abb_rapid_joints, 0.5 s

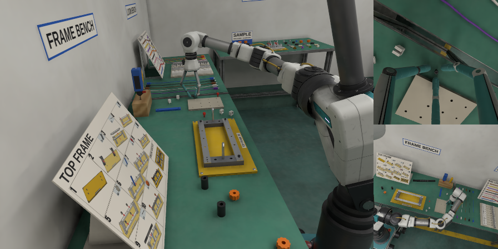R joints 113 80 -78 64 -98 105 -23, 554 -652 8, 0 -1 -100, -99 -11 0, 26, tips 0 -19 200, 17 10 199, -17 10 199. Torso joints 130. Base. Camera 444 651 510, 11 -88 -46, -99 -9 -7
MoveAbsJ [112.8,79.9,-77.6,63.6,-97.6,105.0,-23.5], vmax, fine, tool0;
g_MoveTo 25.7;
Set_thumb [0.0,-19.3,199.6];
Set_index [16.7,9.7,199.4];
Set_middle [-16.6,9.5,199.4];
Set_torso [129.9];
Set_base [0.0,0.0,0.0];

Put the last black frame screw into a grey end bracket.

MoveAbsJ [112.8,79.9,-77.6,63.5,-97.6,104.9,-23.5], vmax, fine, tool0;
g_MoveTo 13.7;
Set_thumb [0.0,-11.5,199.6];
Set_index [11.0,6.8,199.4];
Set_middle [-11.0,6.6,199.4];
Set_base [0.0,-0.1,0.0];
